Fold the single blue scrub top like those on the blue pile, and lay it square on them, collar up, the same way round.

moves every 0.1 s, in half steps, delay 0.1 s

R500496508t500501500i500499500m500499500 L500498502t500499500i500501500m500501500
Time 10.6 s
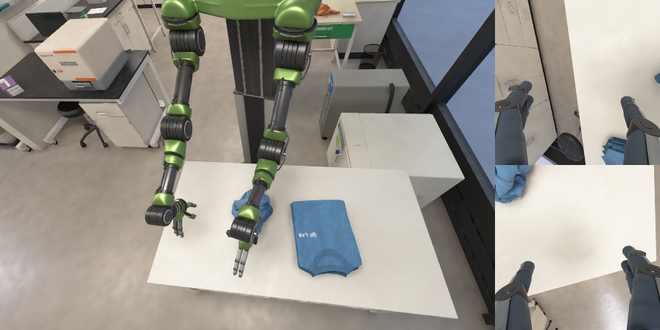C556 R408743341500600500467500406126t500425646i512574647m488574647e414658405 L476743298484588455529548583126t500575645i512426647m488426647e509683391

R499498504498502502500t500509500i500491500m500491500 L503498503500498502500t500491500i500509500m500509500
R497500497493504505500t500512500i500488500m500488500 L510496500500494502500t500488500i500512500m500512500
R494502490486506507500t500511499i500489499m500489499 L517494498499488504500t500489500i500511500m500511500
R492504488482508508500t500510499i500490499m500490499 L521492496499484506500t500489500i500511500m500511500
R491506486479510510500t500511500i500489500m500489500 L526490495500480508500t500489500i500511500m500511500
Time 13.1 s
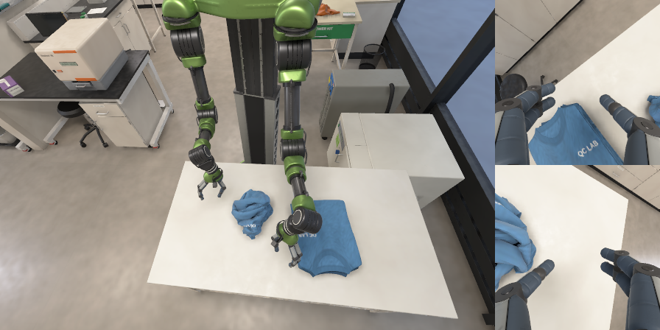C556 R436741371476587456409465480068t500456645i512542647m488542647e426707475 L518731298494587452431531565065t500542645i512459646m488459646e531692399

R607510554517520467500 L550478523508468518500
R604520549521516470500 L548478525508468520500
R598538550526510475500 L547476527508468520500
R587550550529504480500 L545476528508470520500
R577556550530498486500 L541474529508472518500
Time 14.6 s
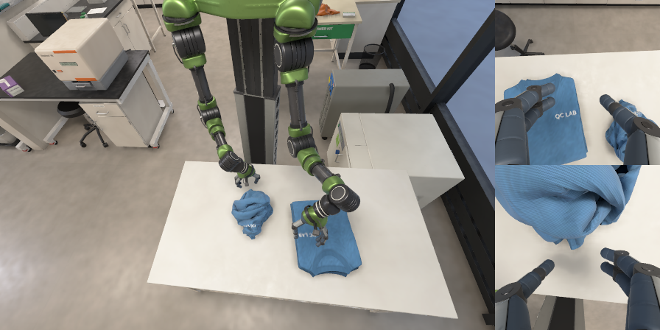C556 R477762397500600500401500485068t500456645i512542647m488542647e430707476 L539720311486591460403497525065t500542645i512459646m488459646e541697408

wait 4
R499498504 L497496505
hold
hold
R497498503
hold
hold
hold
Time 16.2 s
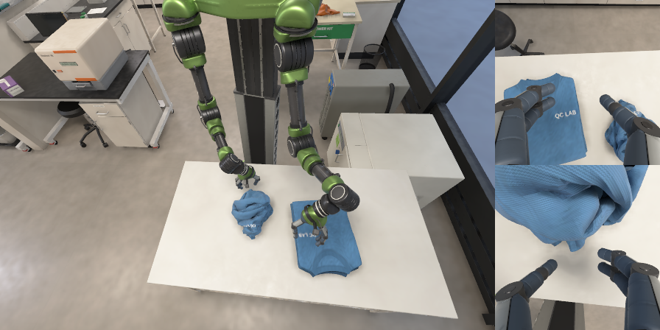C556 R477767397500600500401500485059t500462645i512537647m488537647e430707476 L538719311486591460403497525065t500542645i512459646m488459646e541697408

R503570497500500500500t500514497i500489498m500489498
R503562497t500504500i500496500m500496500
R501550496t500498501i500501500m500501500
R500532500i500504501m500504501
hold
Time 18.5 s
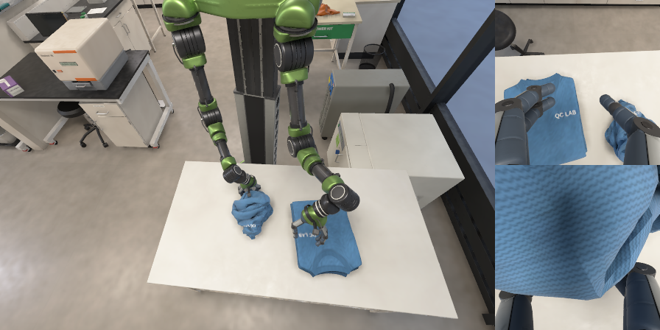C556 R478786396500600500401500485051t500466646i512534647m488534647e432706471 L538719311486591460403497525065t500542645i512459646m488459646e541697408

hold
hold
hold
hold
Rt500505500i500495500m500495500
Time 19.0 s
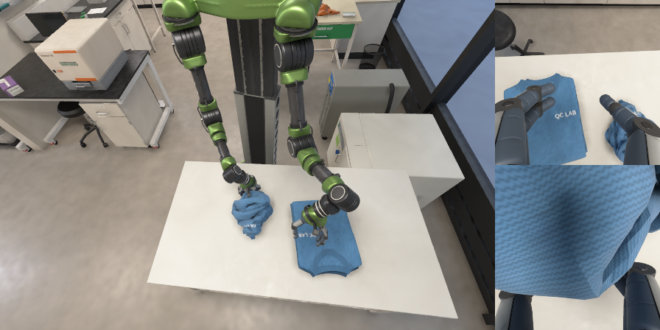C556 R478786396500600500401500484052t500465646i512534647m488534647e431706471 L538719311486591460403497525065t500542645i512459646m488459646e541697408

R500500502
Rt500505500i500495500m500495500
Rt500505500i500495500m500495500
Rt500505500i500495500m500495500
R500502502t500505500i500495500m500495500
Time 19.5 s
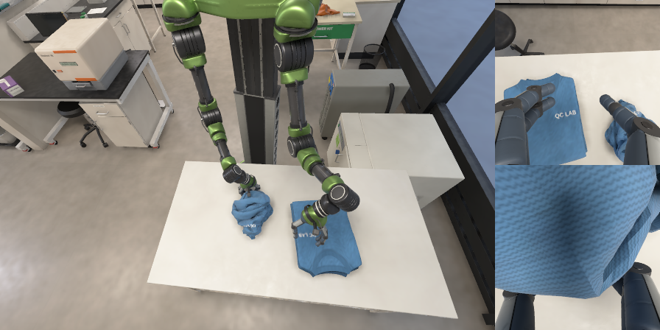C556 R478786396500600500401500484041t500471646i512528647m488528647e431706471 L538719311486591460403497525065t500542645i512459646m488459646e541697408

Rt500505500i500495500m500495500
Rt500505500i500495500m500495500
R497502503t500505500i500495500m500495500
Rt500505500i500495500m500495500
Rt500505500i500495500m500495500
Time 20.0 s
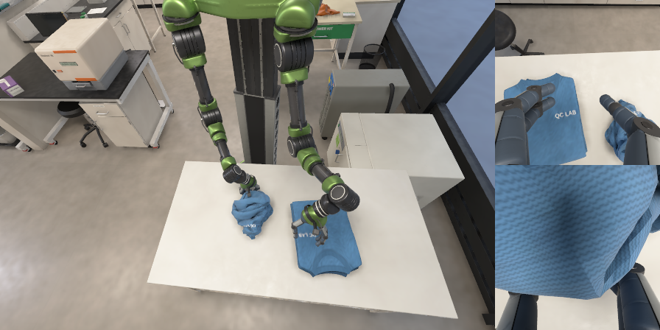C556 R478786396500600500401500484027t500477646i512521647m488521647e431706471 L538719311486591460403497525065t500542645i512459646m488459646e541697408

Rt500505500i500495500m500495500
Rt500505500i500495500m500495500
Rt500505500i500495500m500495500
Rt500505500i500494500m500494500
Rt500506500i500494500m500494500
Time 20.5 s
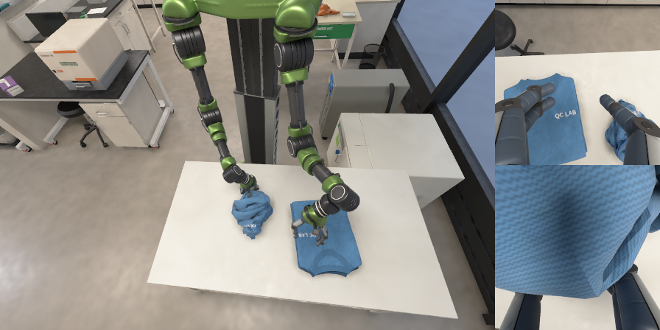C556 R478786396500600500401500485013t500484646i512514647m488514647e431706471 L538719311486591460403497525065t500542645i512459646m488459646e541697408

Rt500506500i500494500m500494500
Rt500506499i500494499m500494499
Rt500507499i500493499m500493499
Ri500493499m500493499
Rt500502499i500493499
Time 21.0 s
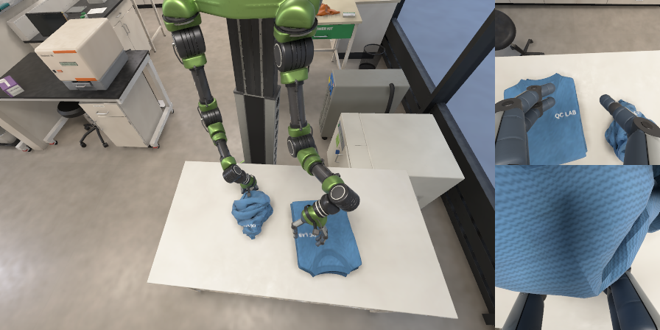C556 R478786396500600500401500484003t500488647i512508648m488508648e431706471 L538719311486591460403497525065t500542645i512459646m488459646e541697408

R497502503t500503499i500497499m500497499
Rt500515493i500488494m500488494
Rt500527486i500480489m500480489
Rt500534479i500474485m500474485
hold
hold
hold
hold
hold
R500502502
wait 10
R498500502
hold
hold
R500502502
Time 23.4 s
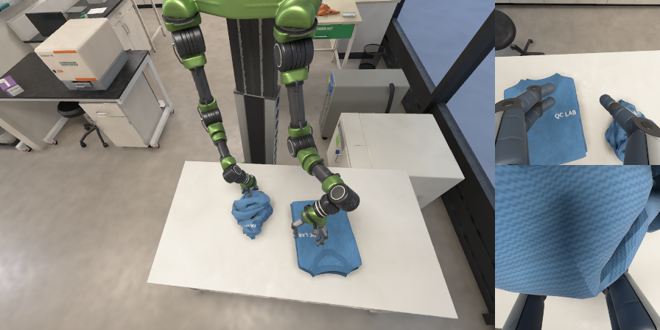C556 R478786396500600500401500485000t500489646i512506647m488506647e431706471 L538719311486591460403497525065t500542645i512459646m488459646e541697408

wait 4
R497486503
R497472505498502502500
R494452507494504501500
R494438509491504502500
R492426508491506502500
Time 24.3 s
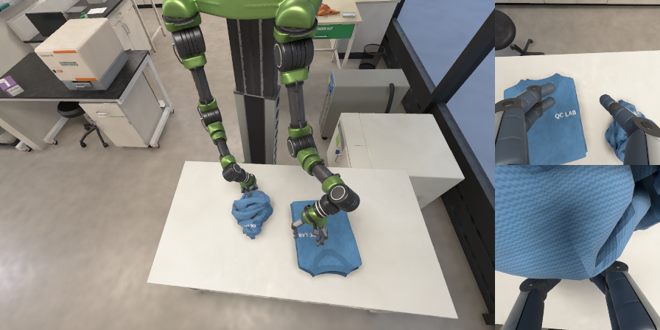C556 R478782396499600499401499485000t500489646i512506647m488506647e431707473 L538720311486591460403497525065t500542645i512459646m488459646e541697408

R492416508491506504500
R490410506489508504500
R490408506487508503500
R487408503485510503500
R485408501485512503500
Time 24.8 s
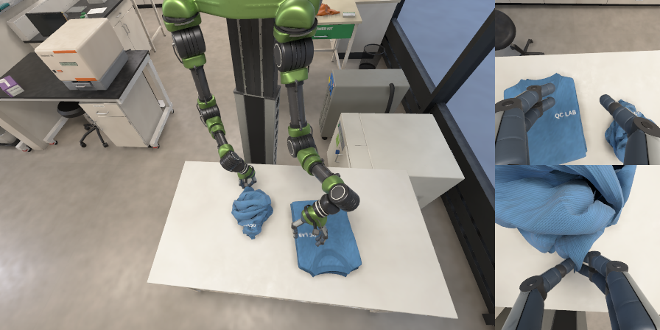C556 R476765397497600492401496490000t500489646i512506647m488506647e428708481 L538719311486591460403497525065t500542645i512459646m488459646e541697408

R484410497485512503500
R481410492483512502500
R480412487483512502500
R479412483483512504500
R479418483485512503500
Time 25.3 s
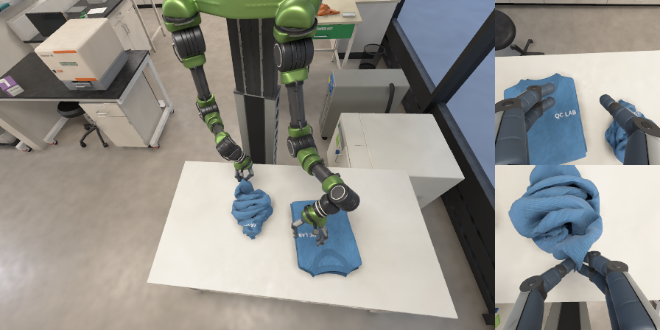C556 R473746396494598480400494500000t500489646i512506647m488506647e426708485 L538719311486591460403497525065t500542645i512459646m488459646e541697408

R482426482487510503500
R483440486489510502500
R487452487491506502500
R491470494
R495484497496502501500
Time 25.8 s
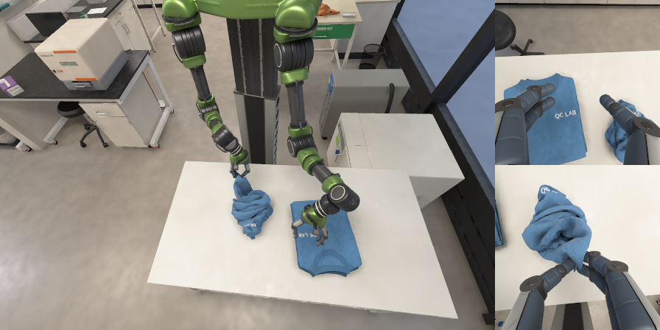C556 R469732391491596472401492508000t500489646i512506647m488506647e427708484 L538719311486591460403497525065t500542645i512459646m488459646e541697408

hold
hold
hold
R499500504
hold
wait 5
